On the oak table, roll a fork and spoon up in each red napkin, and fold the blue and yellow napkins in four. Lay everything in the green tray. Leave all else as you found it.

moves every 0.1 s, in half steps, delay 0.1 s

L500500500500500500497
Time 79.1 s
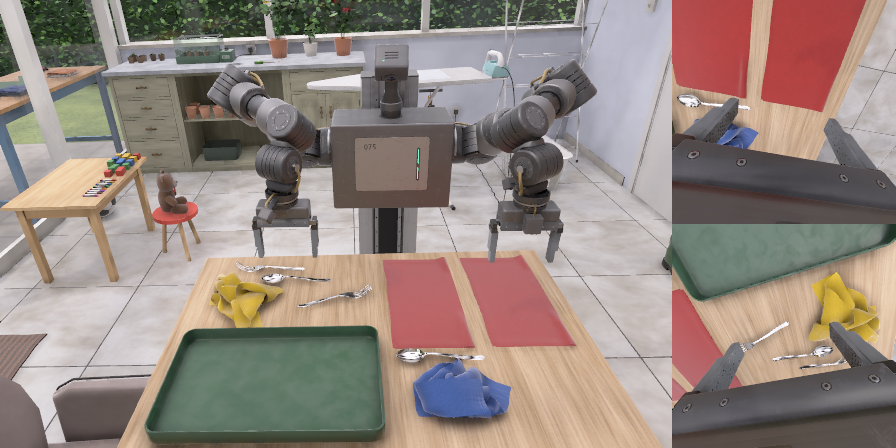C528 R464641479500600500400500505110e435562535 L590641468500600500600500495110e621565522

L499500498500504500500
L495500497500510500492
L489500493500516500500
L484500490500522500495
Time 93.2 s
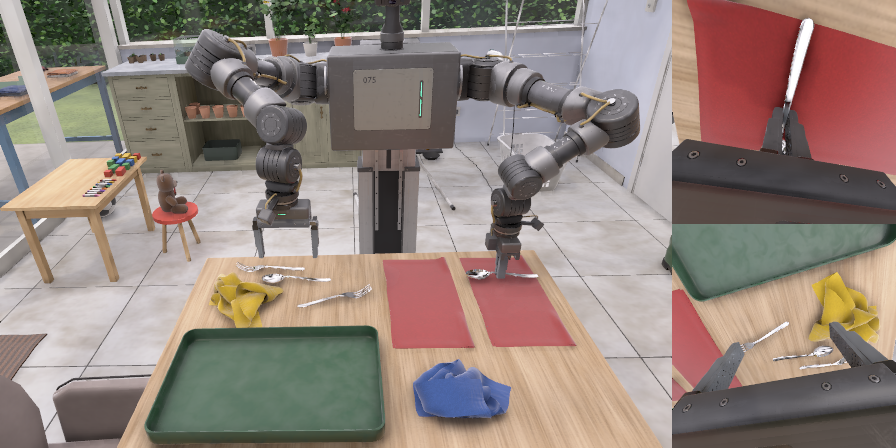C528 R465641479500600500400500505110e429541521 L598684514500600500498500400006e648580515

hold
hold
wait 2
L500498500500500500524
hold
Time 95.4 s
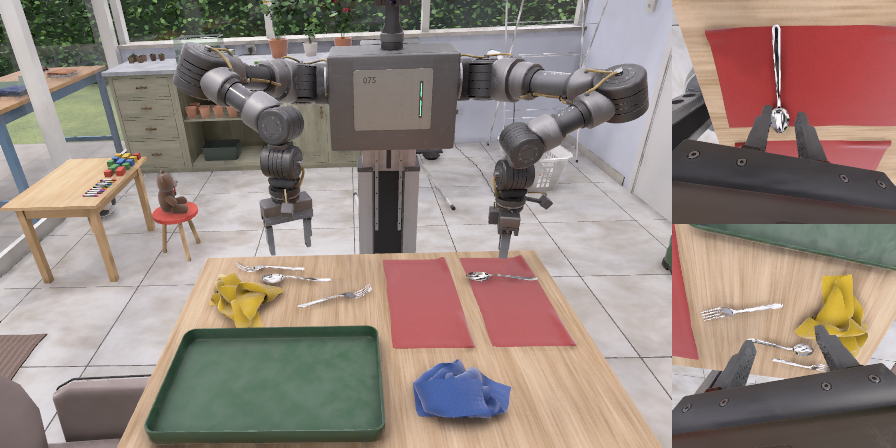C528 R464646494500600500410500457075e419548525 L596664512500600500469500405030e649565515

R500522531500468500500 L484482487500534500500
R499522530500466500494 L484486487500532500500
R499524530500466500500 L484490490500528500500e482486491
R497526531500466500493 L485494491500524500500
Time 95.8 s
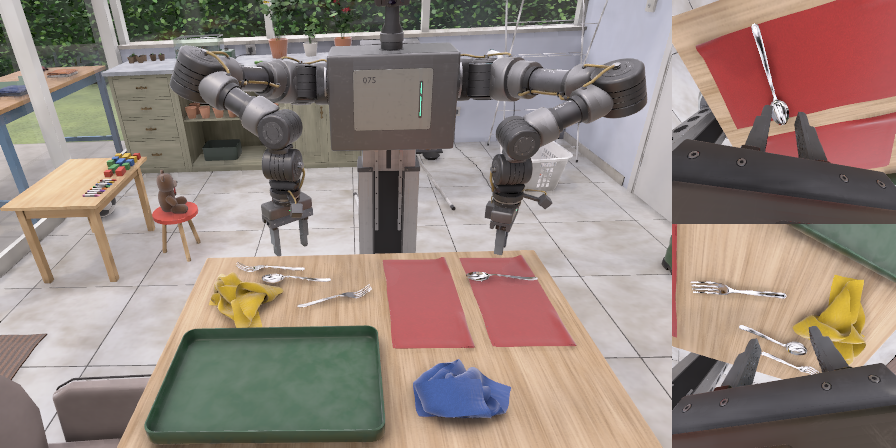C528 R464649500500600500420500441062e417549525 L593661510500600500451500413030e647563514

R497526531500468500500 L486496493500518500500
R496528529500468500494 L491500495500512500500
R499528527500466500500 L495500497500508500500
R499528527500466500493e490532500
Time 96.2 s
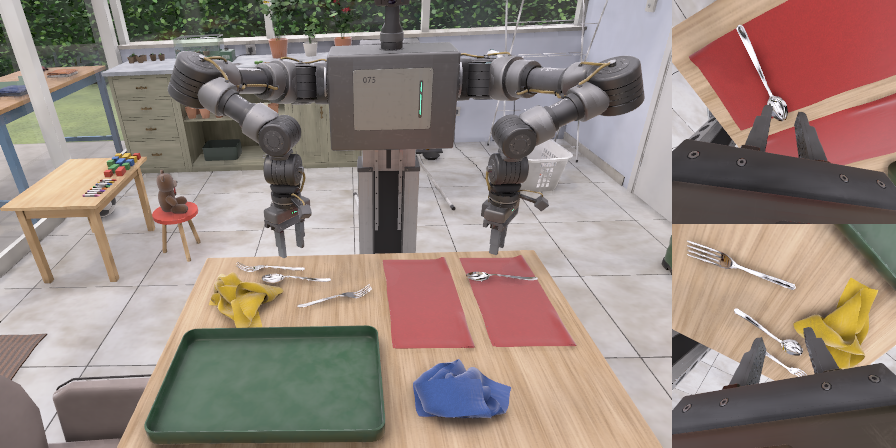C528 R463655506500600500437500422049e415554526 L591660508500600500439500421030e644562513

R499528527500468500500e490534500
R497530528500468500494
R497530528500466500500
R496530527500468500497
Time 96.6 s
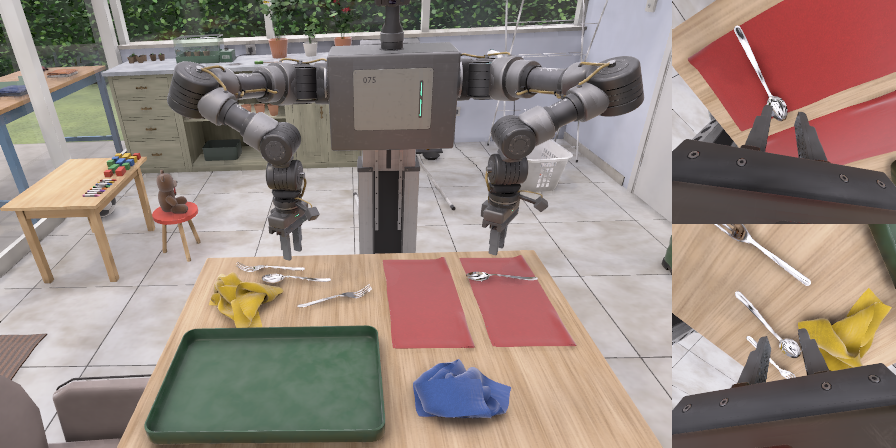C528 R463661511500600500454500411036e413558526 L591660508500600500438500421030e644562513

R496532527500468500500
R496534527500468500500
R496538527500466500500e491538502
R496542527500468500497
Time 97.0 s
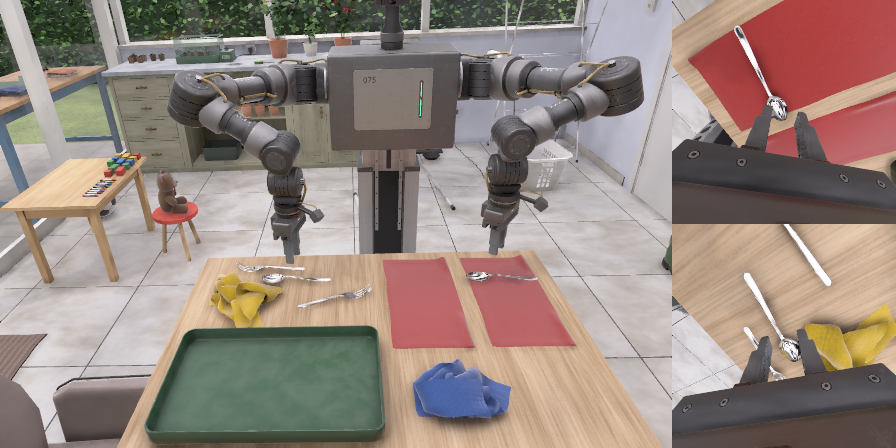C528 R462667516500600500475500403033e412563526 L591660508500600500438500421030e644562513

R497548521500470500500
R497552513500476500500e496550501
R499556506500484500500e495560504
R498554501e497558505
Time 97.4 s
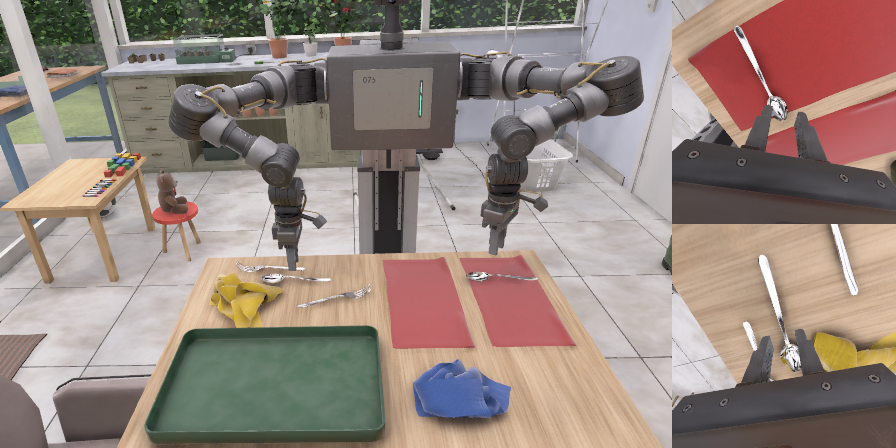C528 R461676520500600500496500400030e411572526 L591660508500600500438500421030e644562513

R500544500
R500534500
R502518499
hold
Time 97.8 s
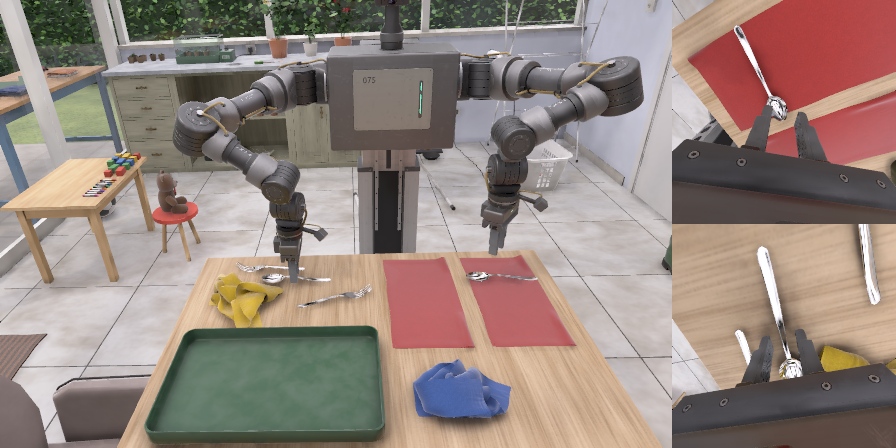C528 R461685521500600500499500400030e411581526 L591660508500600500438500421030e644562513

hold
hold
R498500501500500500495
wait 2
R500500500500500500495
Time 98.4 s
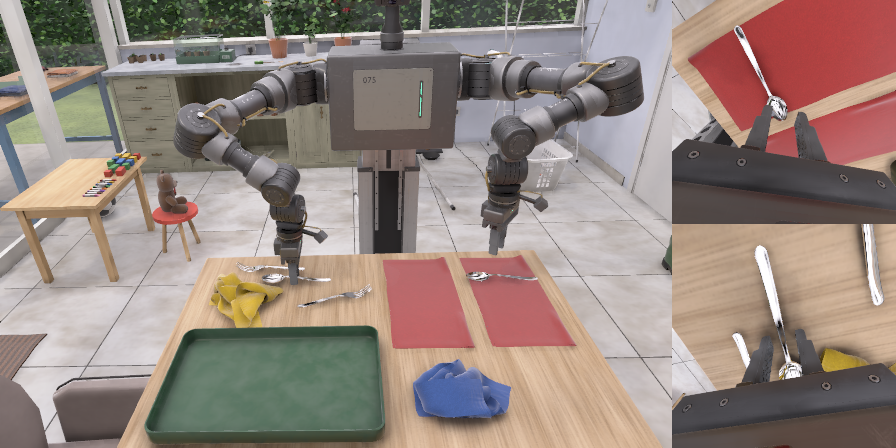C528 R461686520500600500498500400025e411582527 L591660508500600500438500421030e644562513

hold
R500500500500500500495
hold
R500500500500500500495
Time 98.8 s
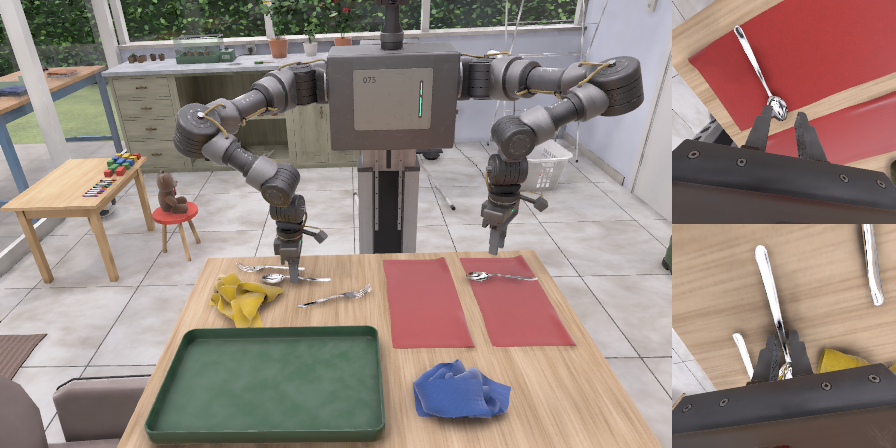C528 R461686520500600500498500400015e411582527 L591660508500600500438500421030e644562513

hold
R500500500500500500497
hold
R500500500500500500497
